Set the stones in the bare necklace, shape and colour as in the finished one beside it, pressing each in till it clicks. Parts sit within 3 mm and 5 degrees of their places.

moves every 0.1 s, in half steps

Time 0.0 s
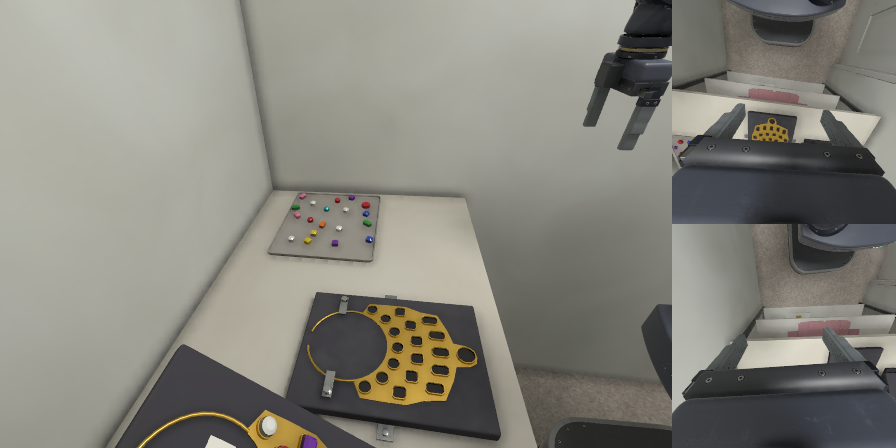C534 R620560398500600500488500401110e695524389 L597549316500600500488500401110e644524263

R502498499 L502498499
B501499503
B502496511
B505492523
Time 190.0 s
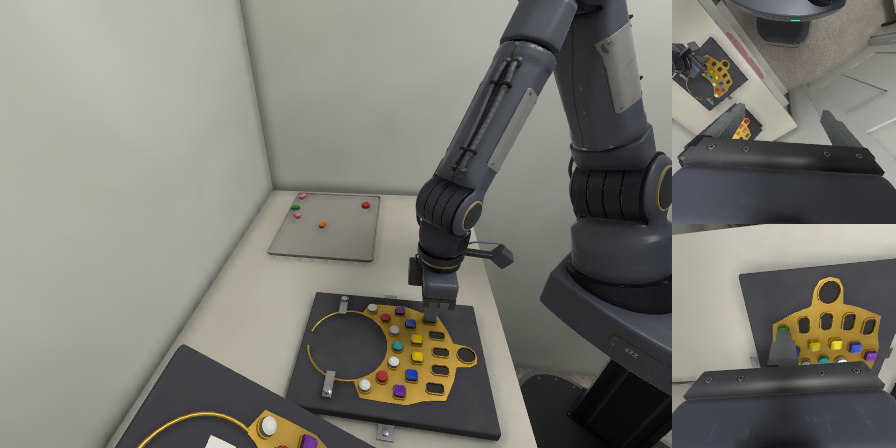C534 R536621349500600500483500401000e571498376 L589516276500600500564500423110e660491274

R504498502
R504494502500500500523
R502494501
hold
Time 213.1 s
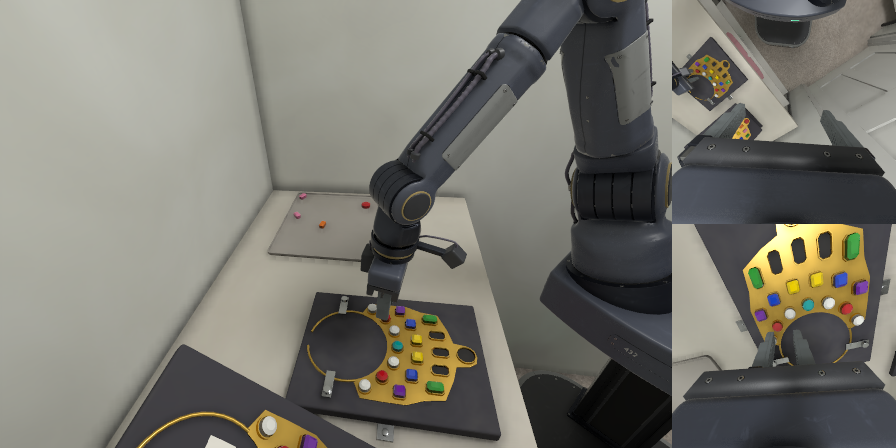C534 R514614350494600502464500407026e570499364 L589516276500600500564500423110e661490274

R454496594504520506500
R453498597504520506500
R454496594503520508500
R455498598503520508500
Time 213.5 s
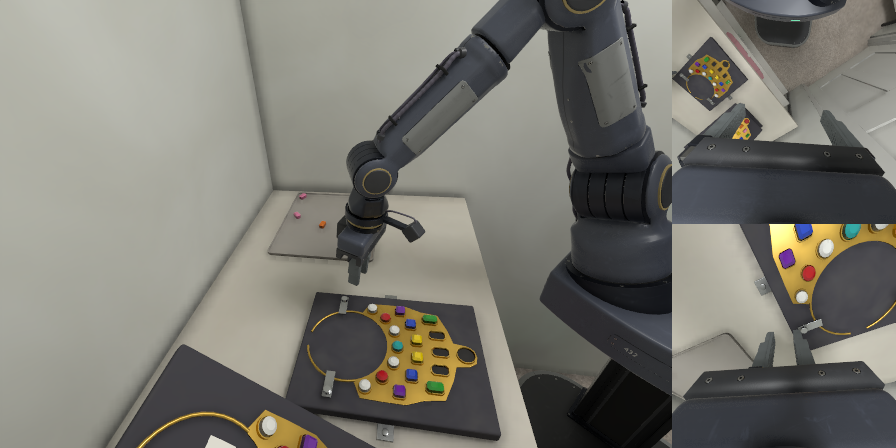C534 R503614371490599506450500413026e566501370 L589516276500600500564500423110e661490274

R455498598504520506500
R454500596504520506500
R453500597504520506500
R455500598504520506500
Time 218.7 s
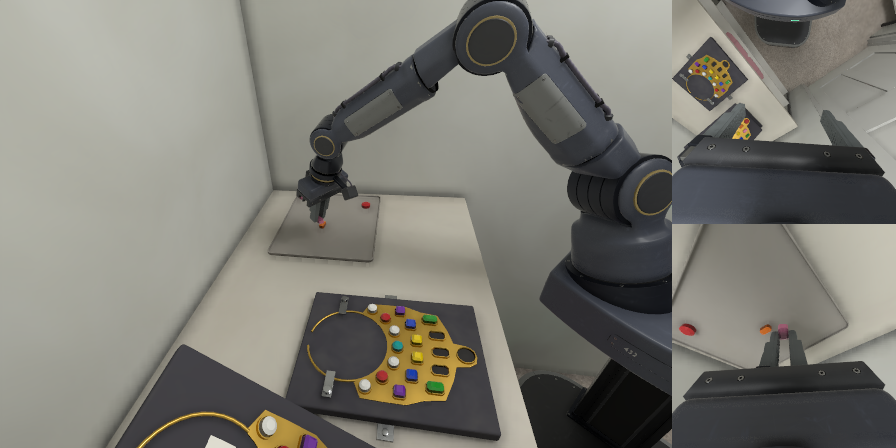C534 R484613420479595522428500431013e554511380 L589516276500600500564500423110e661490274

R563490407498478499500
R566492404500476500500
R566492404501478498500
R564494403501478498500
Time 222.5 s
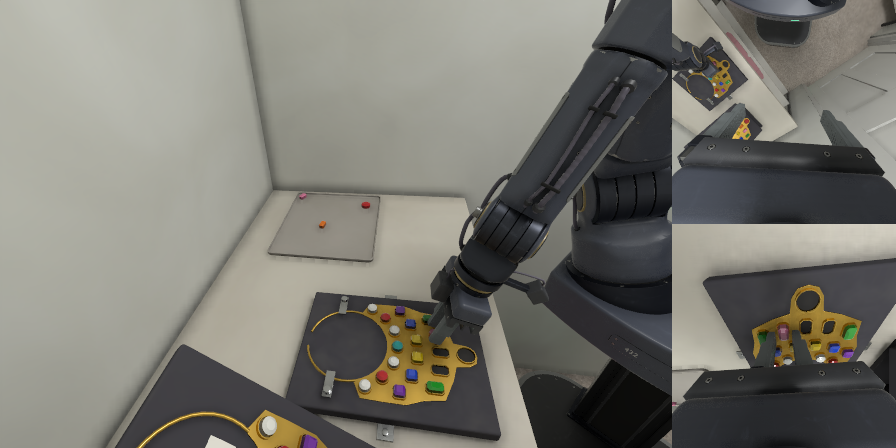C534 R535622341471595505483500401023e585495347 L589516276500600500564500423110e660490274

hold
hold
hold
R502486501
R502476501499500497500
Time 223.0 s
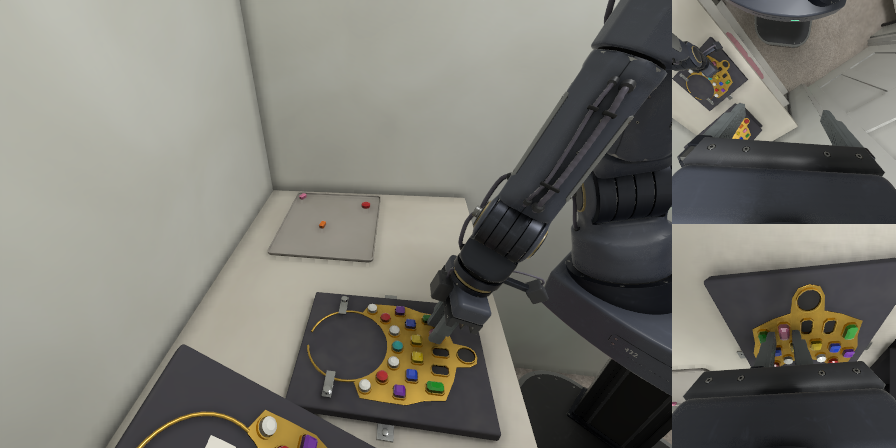C534 R535621341471595505483500401023e585495348 L589516276500600500564500423110e660490274

R504484500498500488500
R506498500498500480500
R504502500496500474500
R506502500494500474500
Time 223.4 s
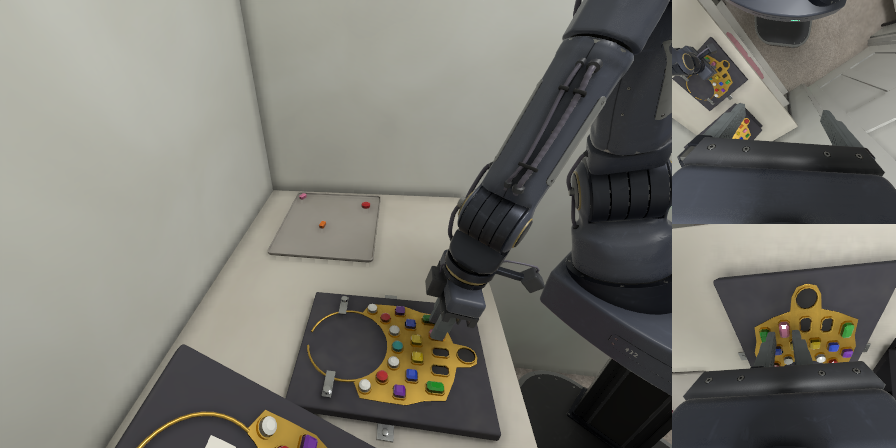C534 R536620341484599503483500401023e580494359 L589516276500600500564500423110e660490274

R506500500496500474500
R507500499495500476500
R505500498495500485500
hold
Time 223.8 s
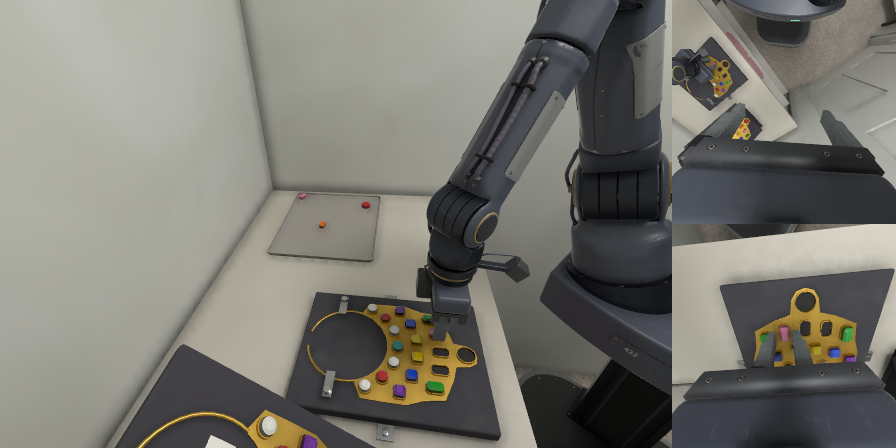C534 R537620341500600500483500401023e574496364 L589516276500600500564500423110e661490274

hold
R502498501500500500477
hold
hold
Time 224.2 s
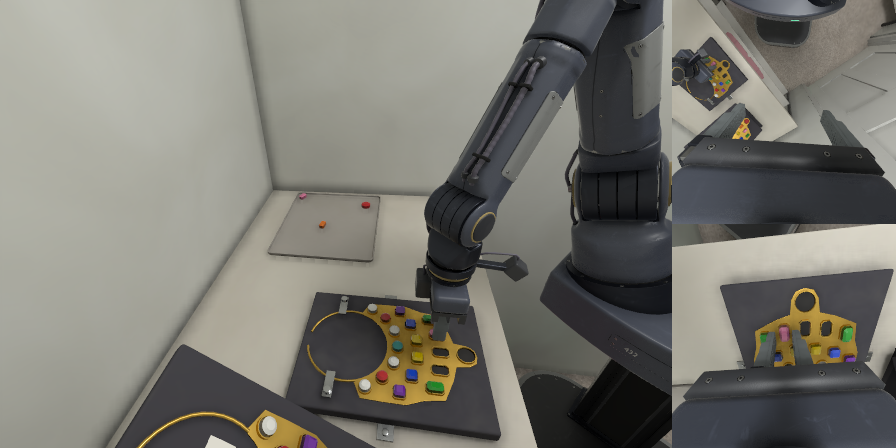C534 R537620341500600499483499401023e574496364 L589516276500600500564500423110e660490274

hold
hold
hold
hold
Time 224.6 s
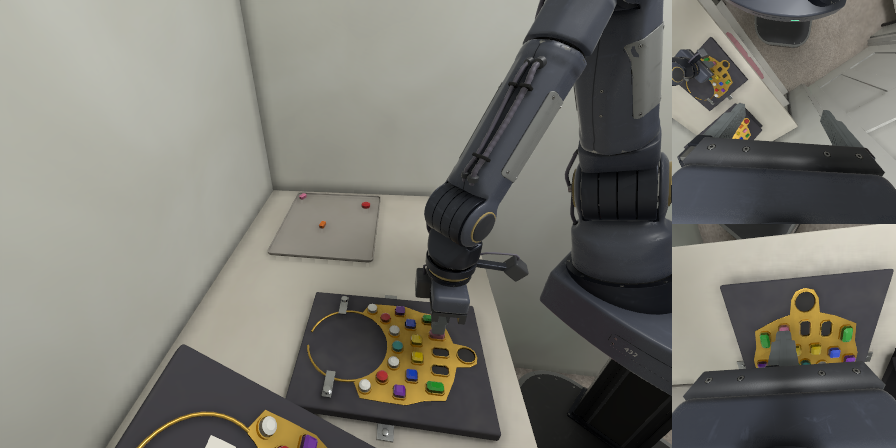C534 R537620341500600499483499401000e574496364 L589516276500600500564500423110e660490274

R502502501
R502506501
R503506499
R503504499
hold
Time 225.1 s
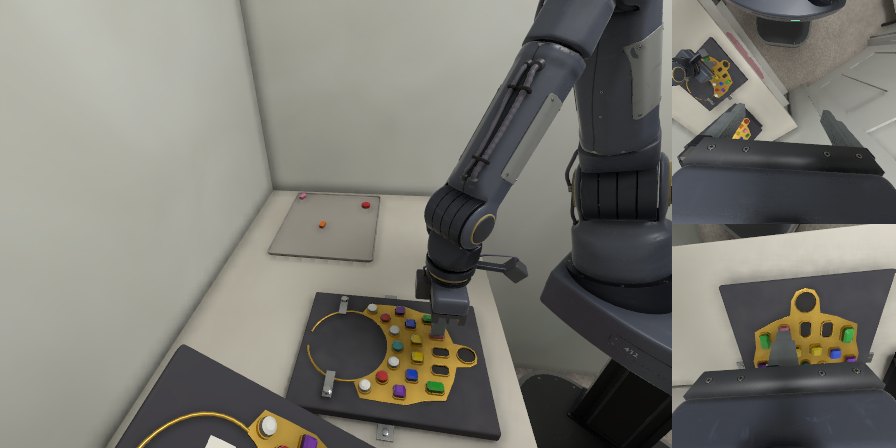C534 R537621341500600499483499401000e574497364 L590516276500600500564500423110e660490274

hold
R502512501
R502520501
R503526499
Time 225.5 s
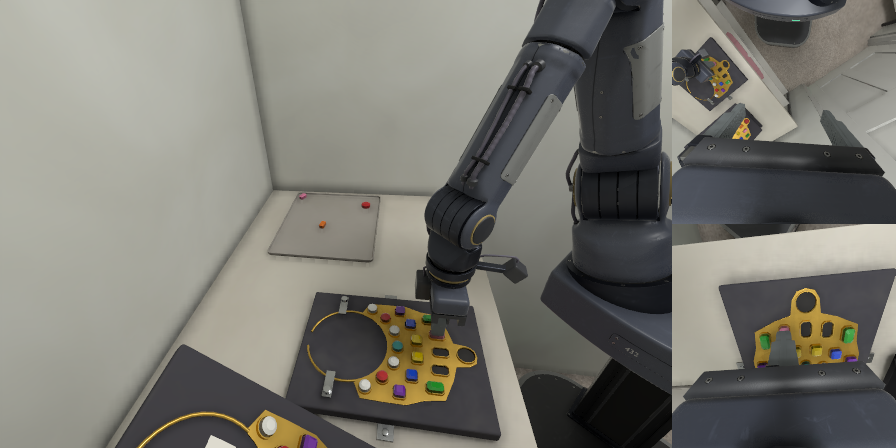C534 R537621341500600499483499401000e573497364 L590516276500600500564500423110e660490274

R503530499
R503532499
R498500499500500500510
R498500499500500500505
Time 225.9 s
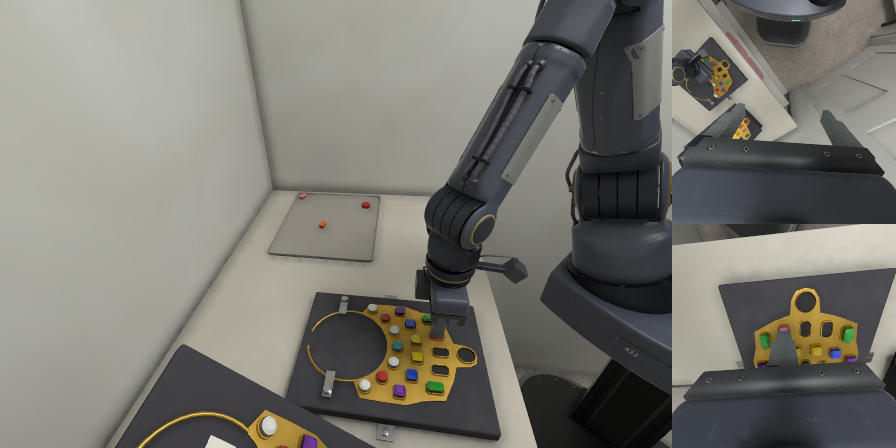C534 R536621341499600499483499401000e574497364 L589517276500600500564500423110e661491274

R500502500
hold
hold
hold
R504498502
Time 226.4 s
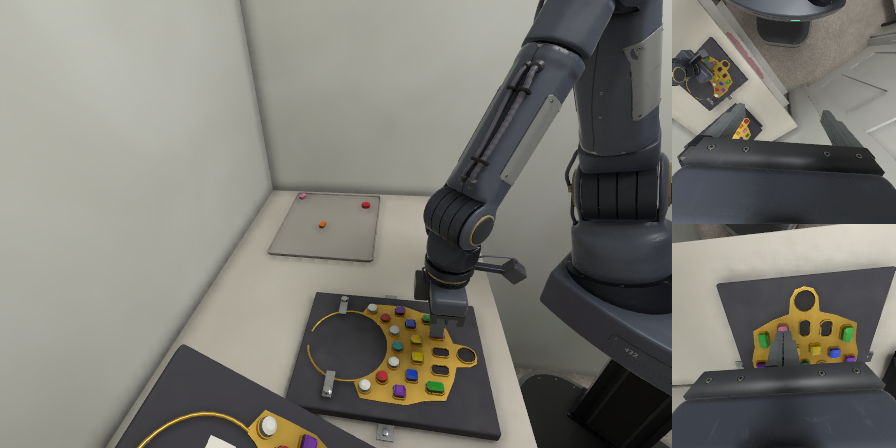C534 R536621341499600499483499401000e573497364 L589516276500600500564500423110e660490274

R504494502500500500523
hold
R502496501
hold
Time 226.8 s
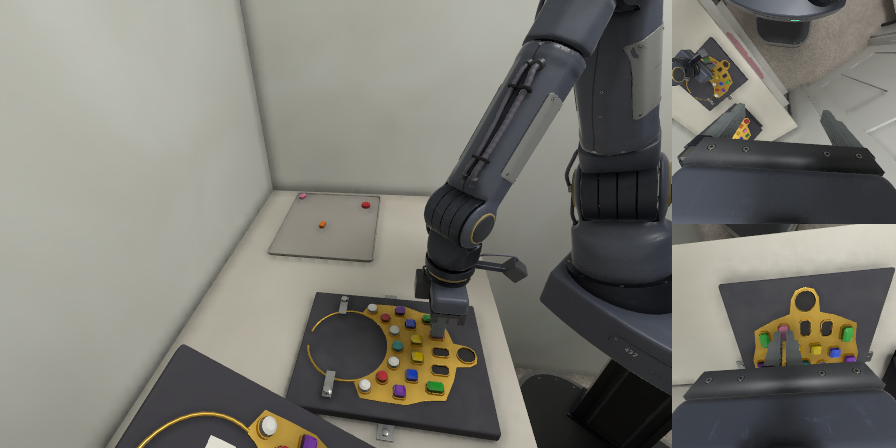C534 R537621341500600499483499401012e574497364 L589516276500600500564500423110e660490274

hold
hold
hold
R504504502
R508510501
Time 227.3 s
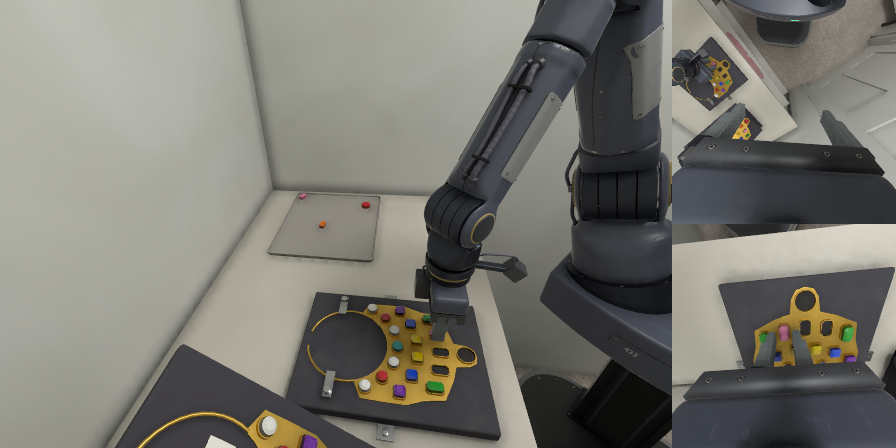C534 R537621341499600499483499401023e574497364 L589516276500600500564500423110e660490274

R506512500
R504508502
hold
hold
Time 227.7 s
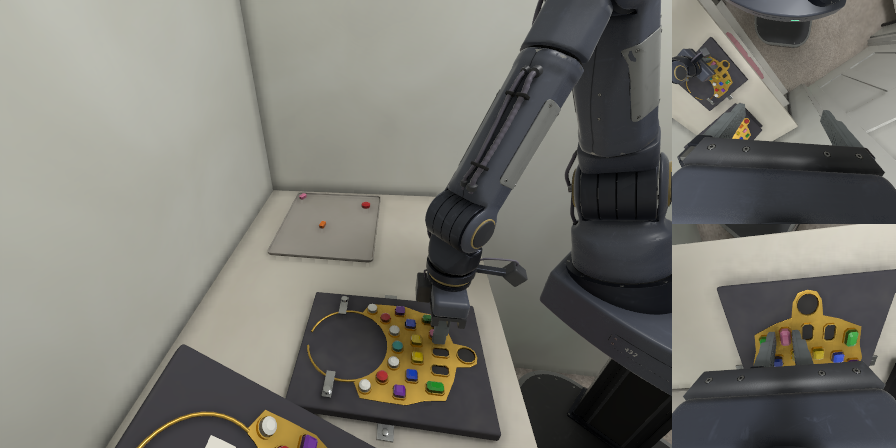C534 R537623341500600499483499401023e573497363 L589516276500600500564500423110e660490274

R503498499500500500477
hold
hold
hold
R501500503
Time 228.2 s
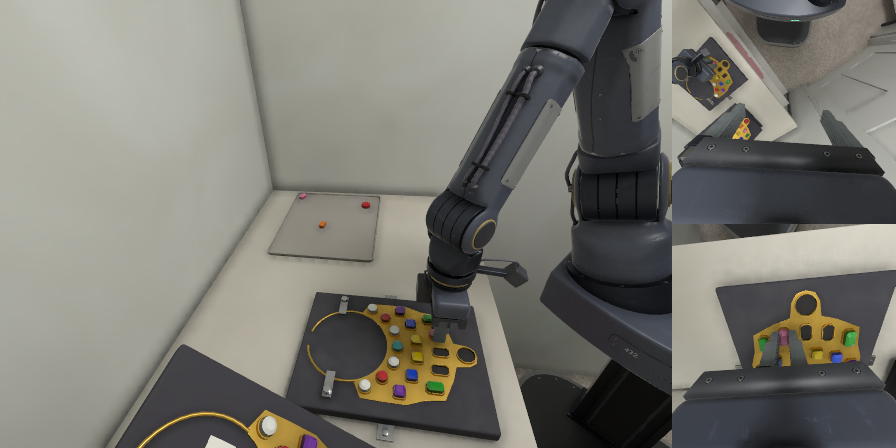C534 R537623341500600499483499401013e573497363 L590516276500600500564500423110e660490274

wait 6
R501498503
hold
hold
hold
R501500503
R500502504500500500510
hold
hold
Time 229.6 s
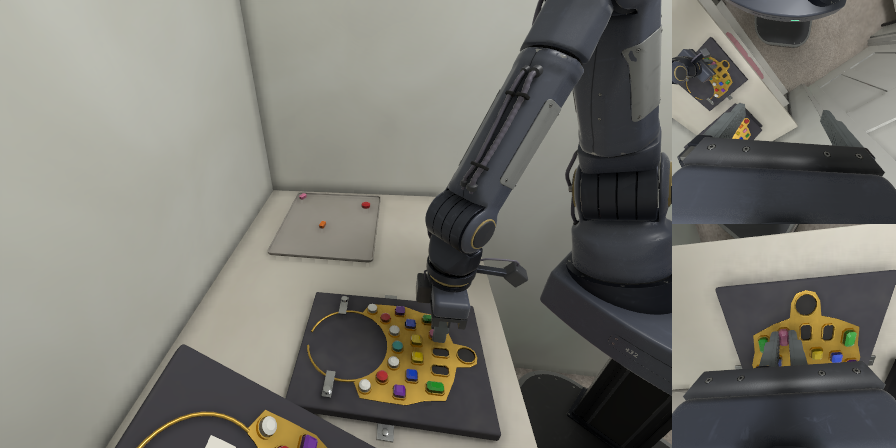C534 R537623341500600499483499401013e572497363 L590516276500600500564500423110e661490274

hold
R501502503
hold
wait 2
R502488501
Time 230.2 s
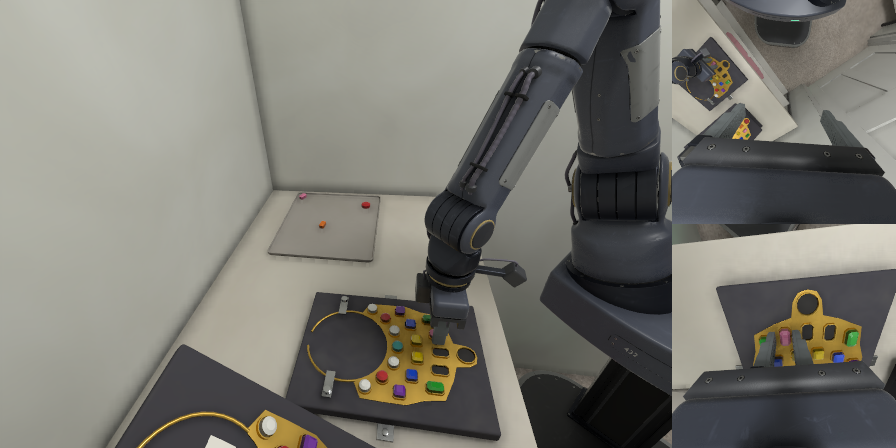C534 R537623341500600499483499401023e572498363 L589516276500600500564500423110e660490274

R500476504
R491468522500496500500
R478468543500488500500
R467474564500478500500
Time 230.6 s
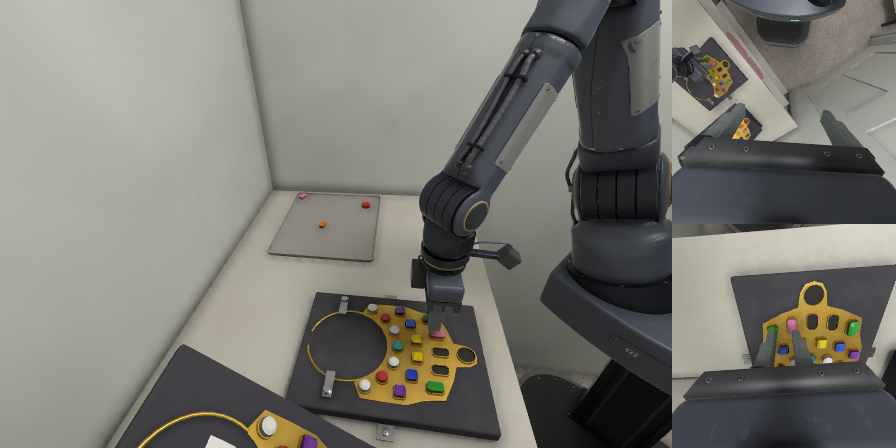C534 R535617346500600499487499401023e575495369 L590516276500600500564500423110e660490274

R459482576500468500503
R455488581500464500500
R457492582500464500500
R456494584500462500500
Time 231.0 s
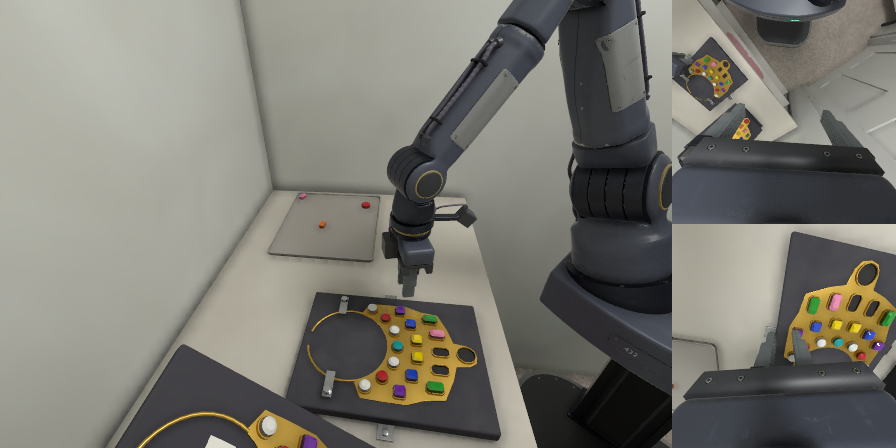C534 R525615363500600499512499401023e574496378 L589516276500600500564500423110e660490274

R457496582502462501500
R458498580502464501500
R457498582500464500500
R457500582500462500500
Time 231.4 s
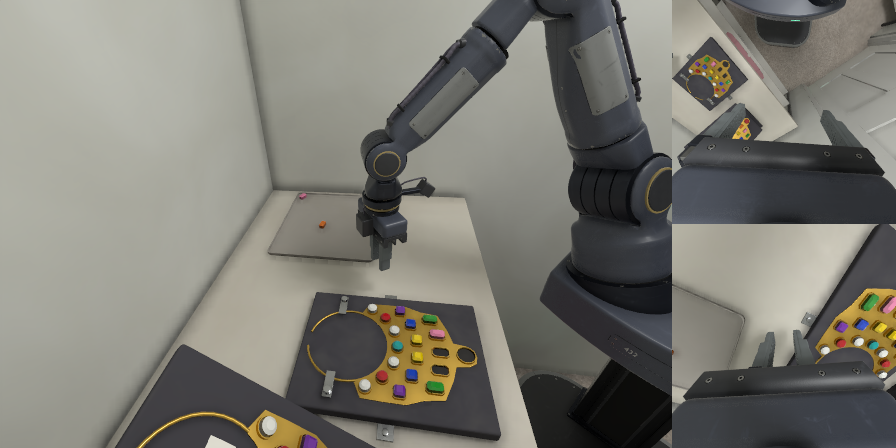C534 R515614381501600499539499408026e570499383 L589516276500600500564500423110e660490274

R455500581499462502500
R455502581501464503500
R457502582502464501500
R458502580500462500500
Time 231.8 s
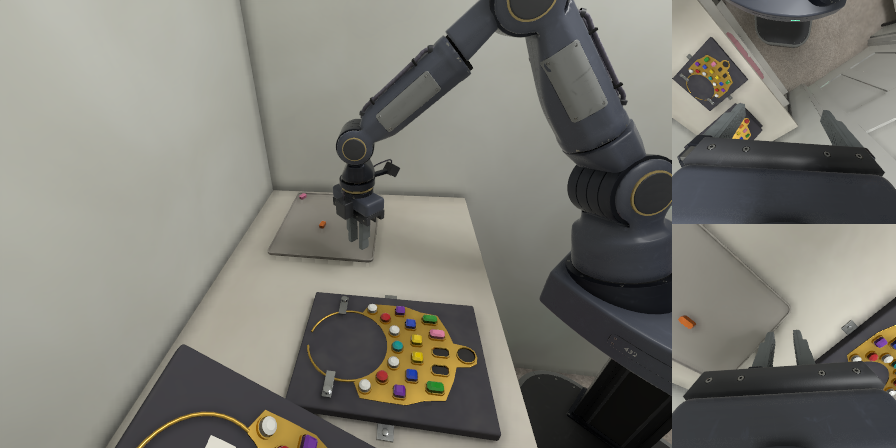C534 R505615398501600499562499422026e563505388 L589516277500600500564500423110e660490274

R456504584499462502500
R458506580501464503500
R458506580502464501500
R456508579500462500500
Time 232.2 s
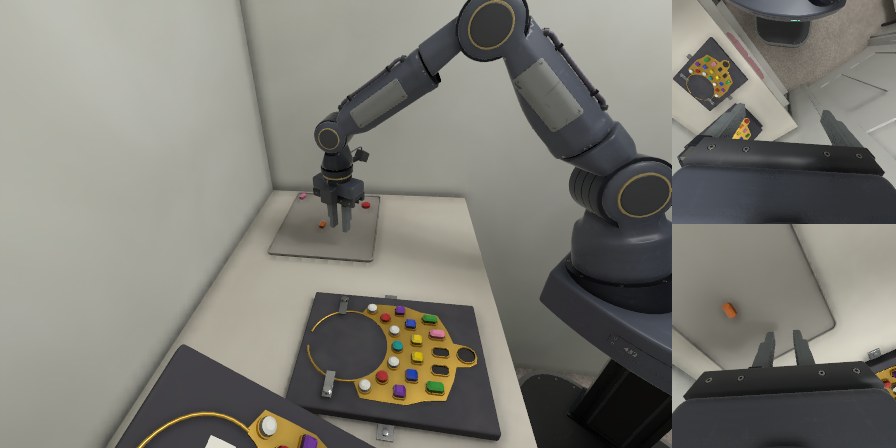C534 R495617416501600500582499442026e556513395 L589516277500600500564500423110e661490274

R459512578500464500500
R464514570501468503500
R469512559501474503500
R479510541500484500500
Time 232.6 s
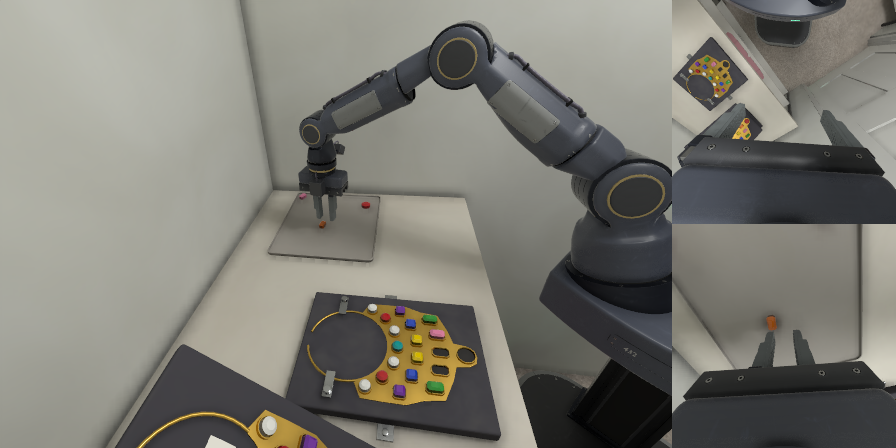C534 R487620431500600500593499463026e550524403 L589516277500600500564500423110e661490274

R487510527500492500500
R495506513
hold
hold
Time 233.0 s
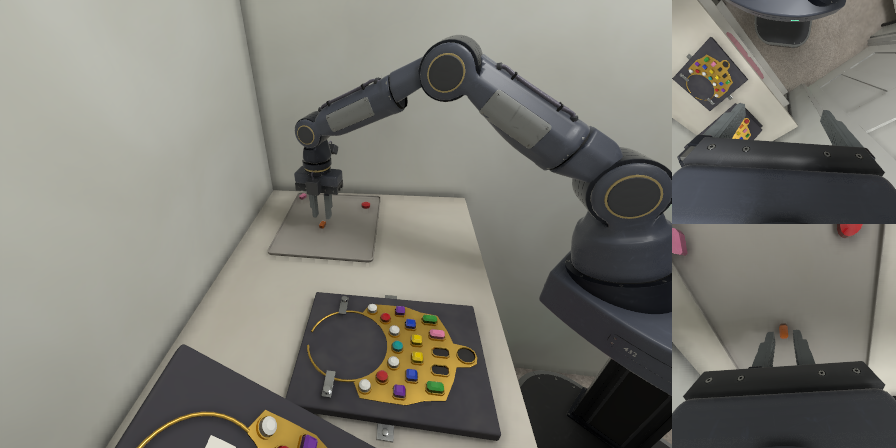C534 R485621435501600500594499466026e548528404 L589516276500600500564500423110e661490274

hold
hold
R503510499500496500500
R501520498499492502500
R501524498
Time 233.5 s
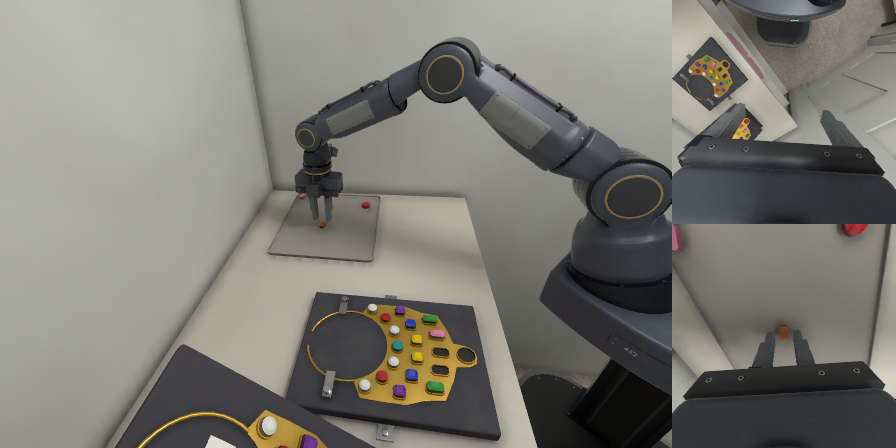C534 R485624435500600499595499469026e548530405 L589516276500600500564500423110e661490274

R501518498
R503512499
R503506499
hold
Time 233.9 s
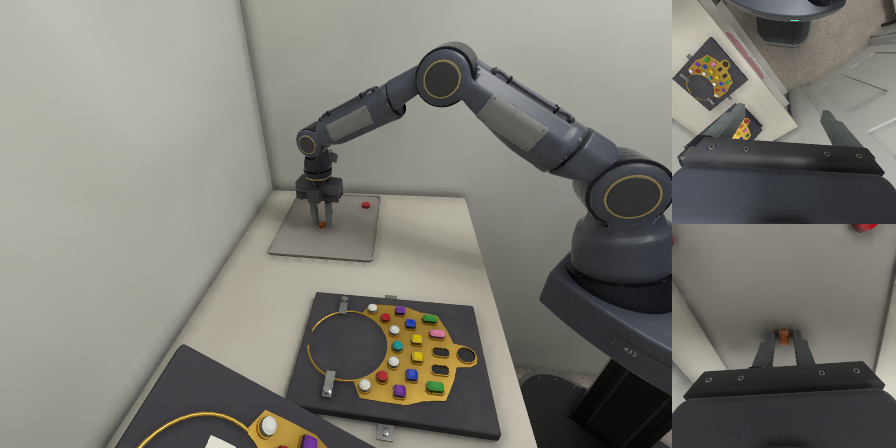C534 R484627435500600499595500470026e547531405 L589516277500600500564500423110e661490274

hold
R502498501502500501474
hold
hold
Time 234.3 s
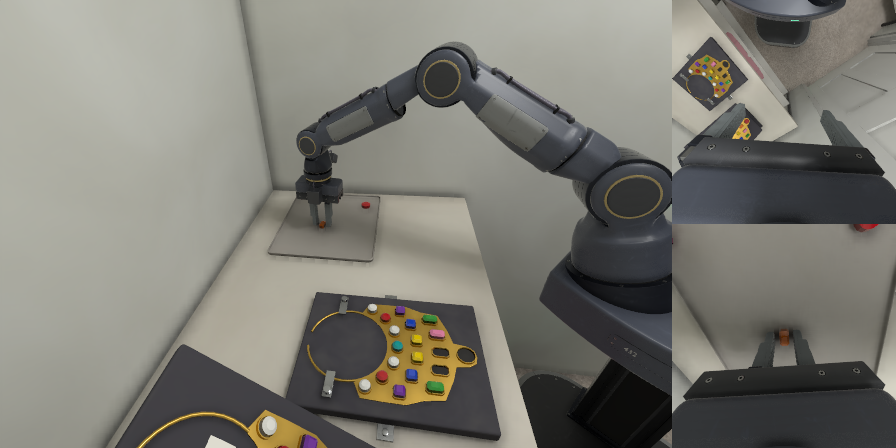C534 R484627435500600500595500470026e547531405 L589516276500600500564500423110e661490274

hold
R503498499
hold
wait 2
R503486499
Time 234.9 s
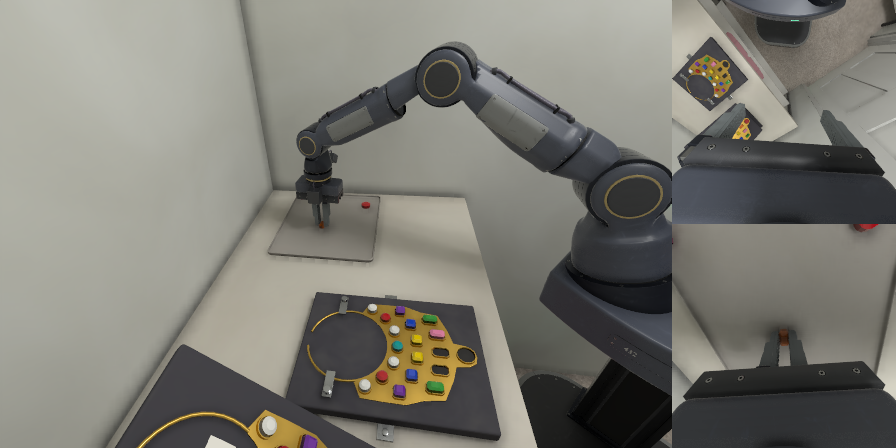C534 R484627435500600500595500470013e547531405 L589516277500600500564500423110e661490274

R503472497
R513458479500504500500
R524454458500512500500
R535460437500522500500
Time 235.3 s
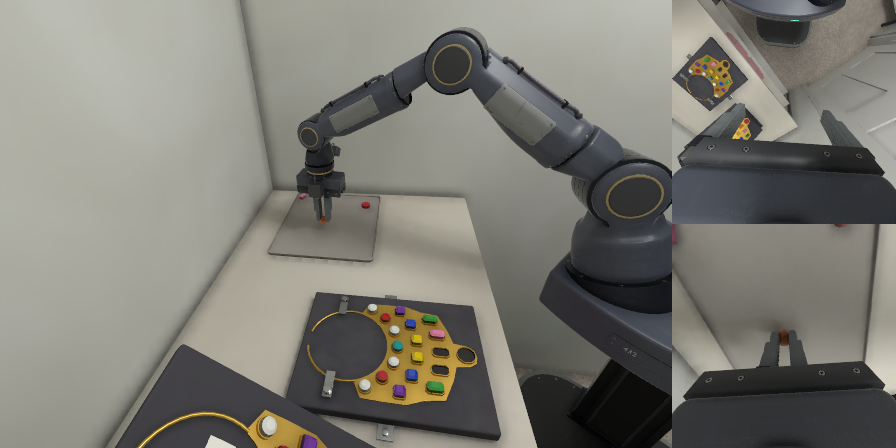C534 R487620430500600500594500466013e550524402 L589516277500600500564500423110e661490274

R543470423500532500500
R548476412498538499500
R549480410499538497500
R548484412501536498500
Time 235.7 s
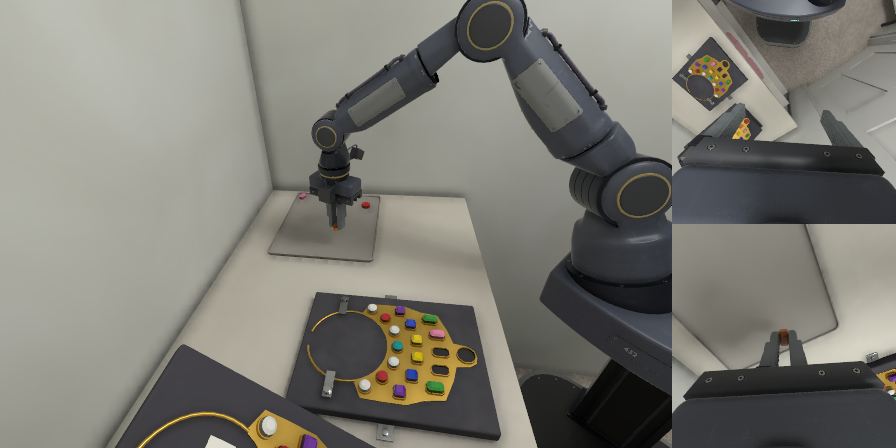C534 R496615412500600500582500443013e558511394 L589516276500600500564500423110e661490274

R549488410500538500500
R550488410500538500500
R549490410500538500500
R548492412500538500500
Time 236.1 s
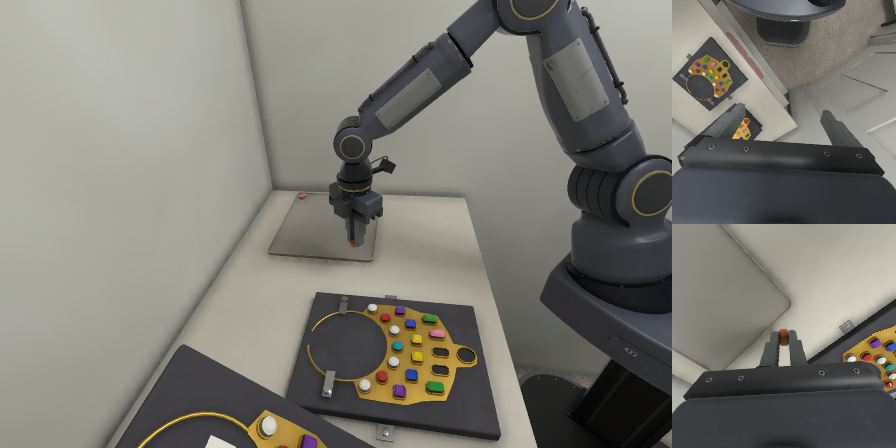C534 R506613393500600500563501422013e566503387 L589516276500600500564500423110e660490274

R549494410498538499500
R549494410498538499500
R548496412500538500500
R548498412500538500500
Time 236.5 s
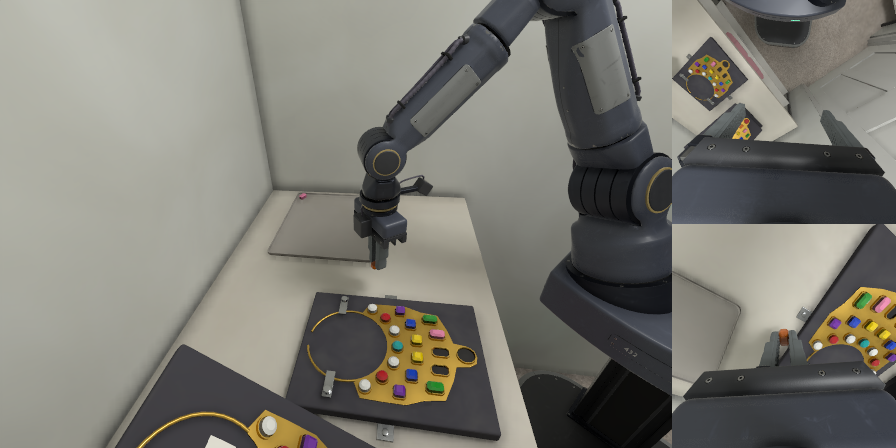C534 R516612373500600500538500408013e571498382 L589516277500600500564500423110e660490274

R548500412500538500500
R549502410500538500500
R548504412500538500500
R549506410498538499500
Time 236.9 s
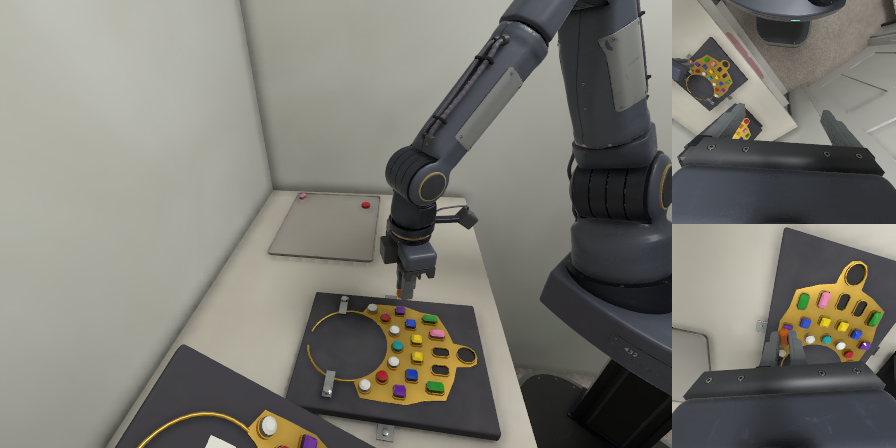C534 R526613354500600501511501401013e574496375 L589516276500600500564500423110e660490274

R548508412498536499500e504496450
R542510424500534500500
R533512436500528500500
R526514454498518499500
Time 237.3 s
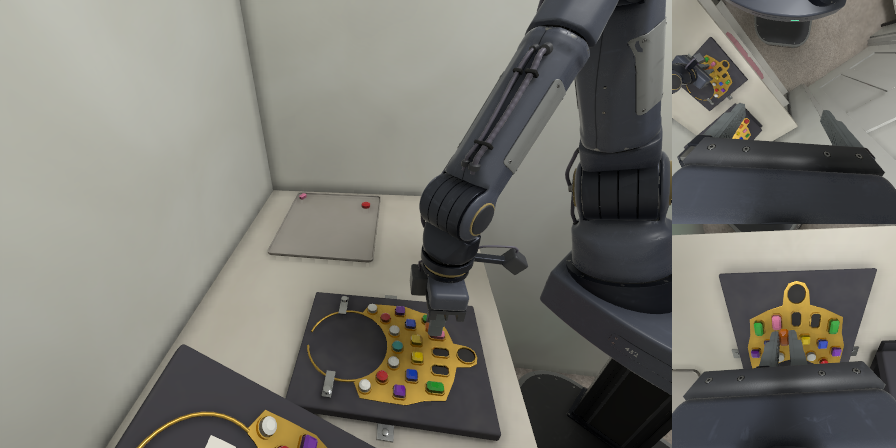C534 R535615337500600501487501401013e575496364 L589516276500600500564500423110e661490274

R517512470498508499500
R510506487
hold
hold
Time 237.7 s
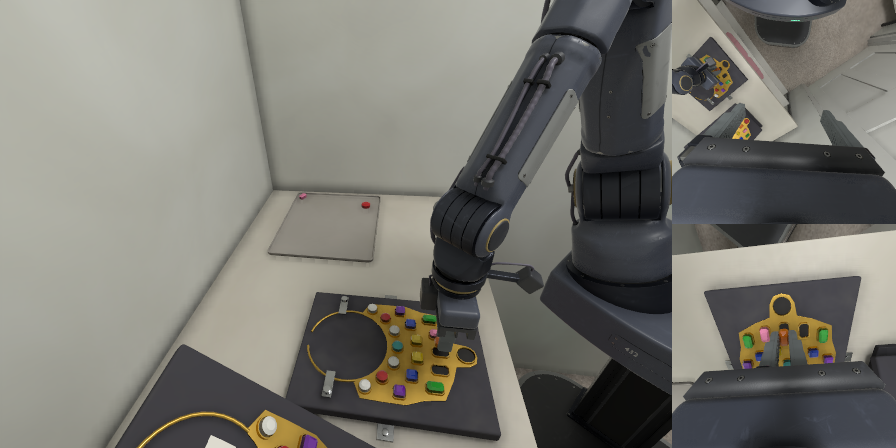C534 R537617333500600500483500401013e575496361 L589516276500600500564500423110e661490274

hold
R500510500
R501522498
R503522499
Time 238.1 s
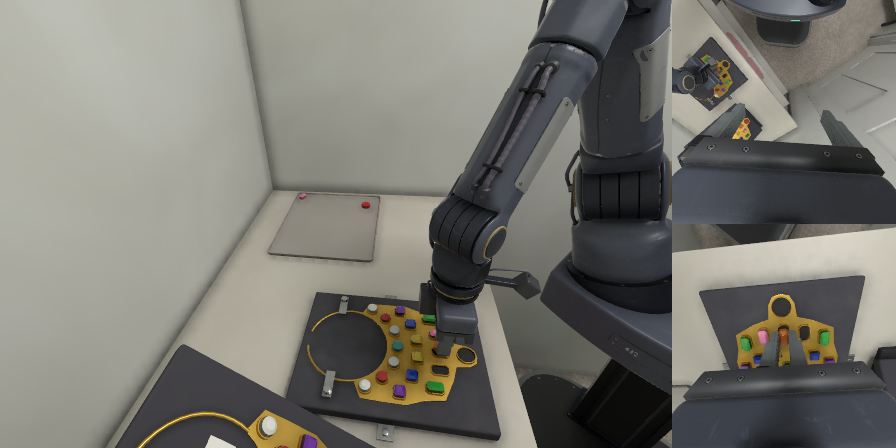C534 R537620332500600500483500401013e573497360 L589516276500600500564500423110e661490274

R504516502
R502510501
R502506501500500500510
R502502501
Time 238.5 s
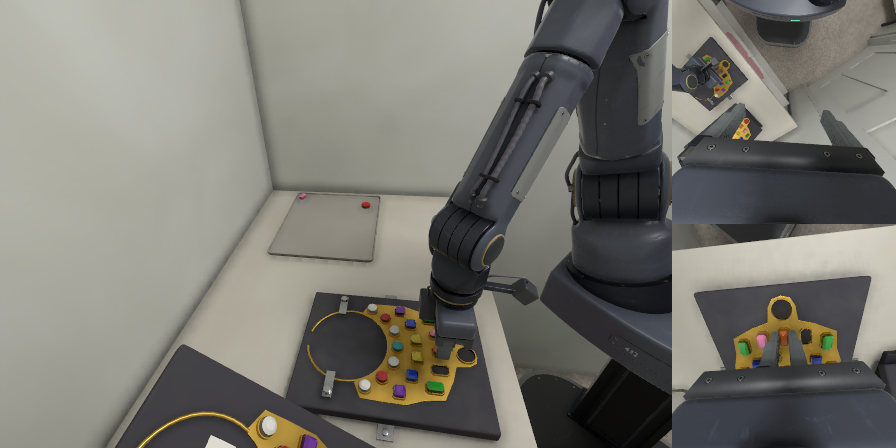C534 R537623333500600500483500401013e572498358 L589516276500600500564500423110e661490274

hold
hold
hold
hold
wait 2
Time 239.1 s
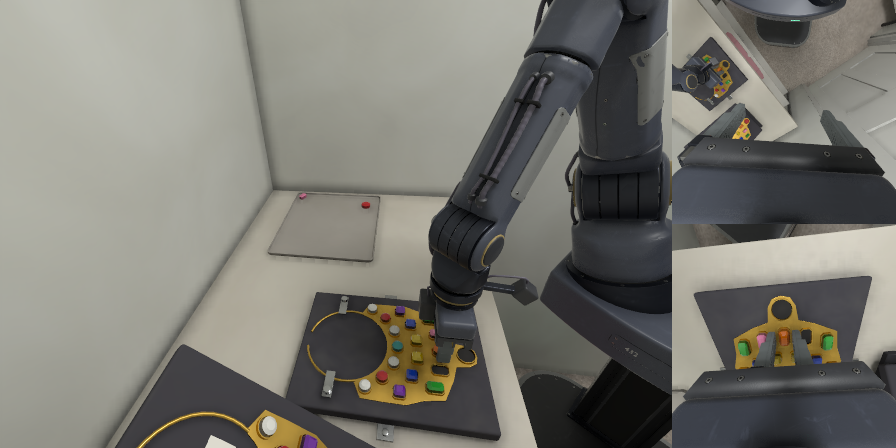C534 R537623333501600500483500401023e571498358 L589516276500600500564500423110e661490274

R500488500
R502478501499500502477
R502482501
hold
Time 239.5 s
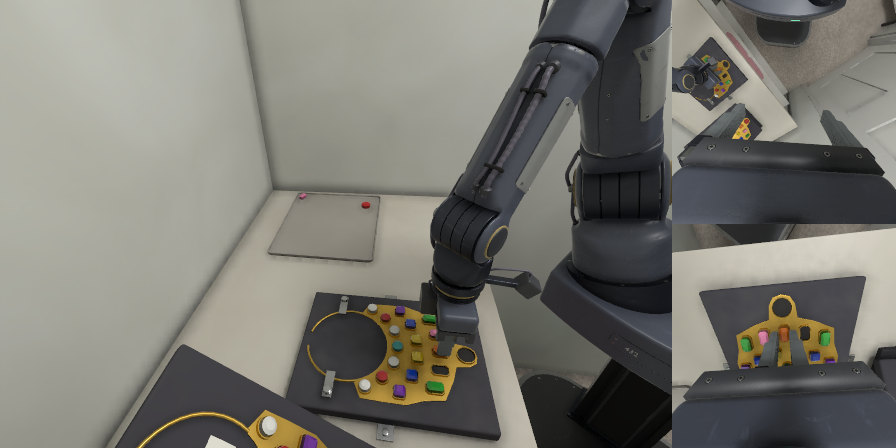C534 R537620333500600499483499401008e573497360 L590516276500600500564500423110e661490274

hold
hold
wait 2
R502504501
R500508500
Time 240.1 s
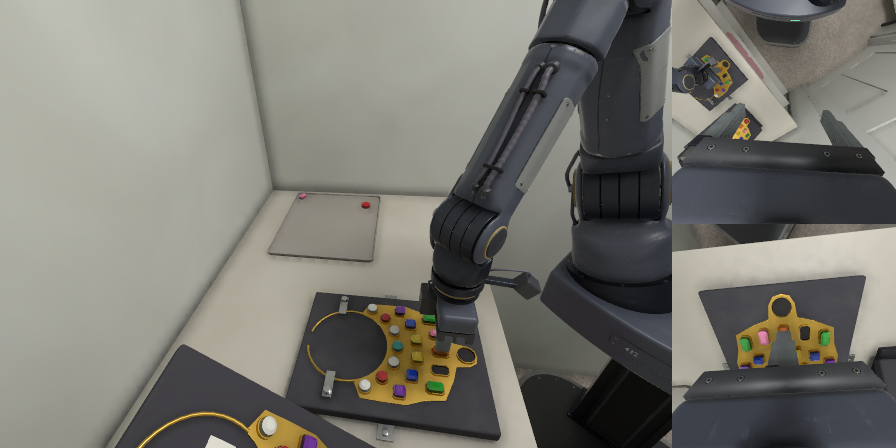C534 R537620333500600500483499401000e573497360 L589516276500600500564500423110e661490274

R500506500
R500504500
hold
hold
R502512501
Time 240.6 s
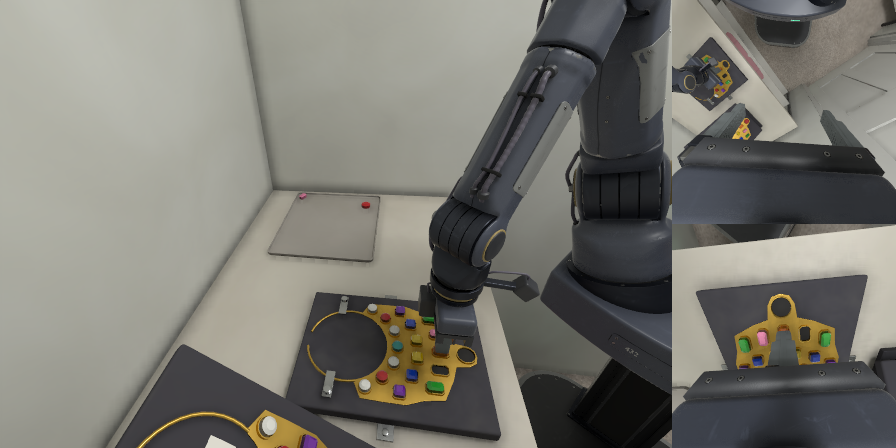C534 R536621332500600500483500401000e572498359 L590516276500600500564500423110e661490274

R501520503
R502526501
R502530501
R502532501
R501530503
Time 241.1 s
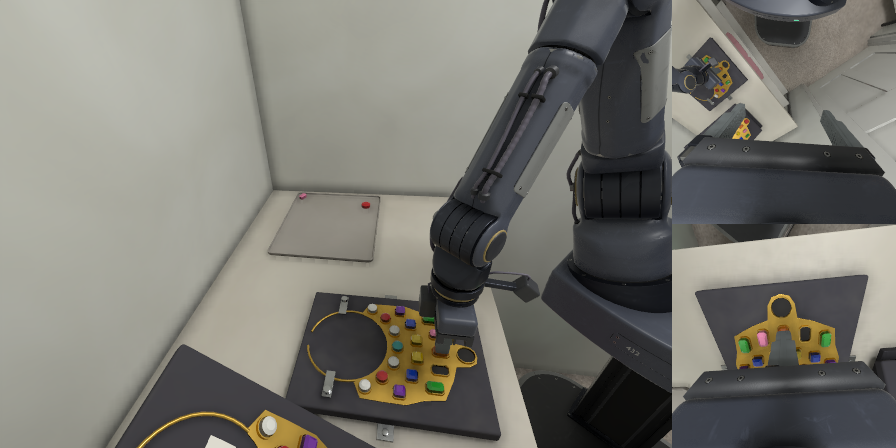C534 R537621333499600499483499401000e572498359 L590516277500600500564500423110e661490274

R501518503
R501504503
R502502501
hold
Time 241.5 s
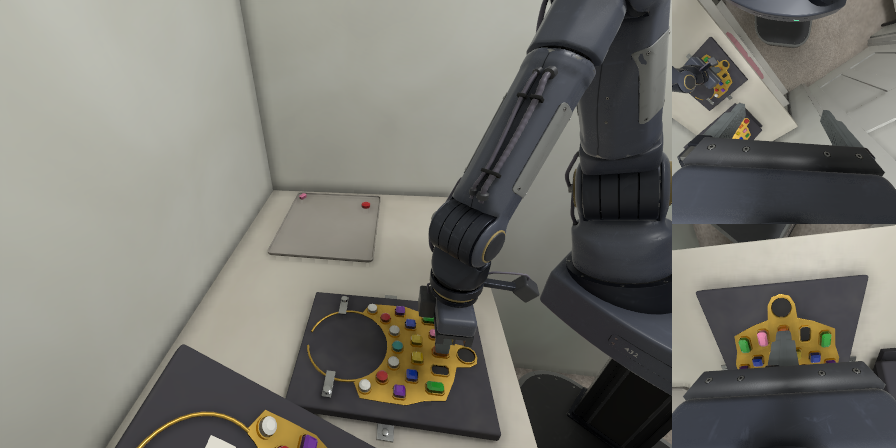C534 R537621333500600500483500401000e572498359 L589516276500600500564500423110e660490274

hold
R502502501500500500500
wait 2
R502498501
R502494501500500500523
hold
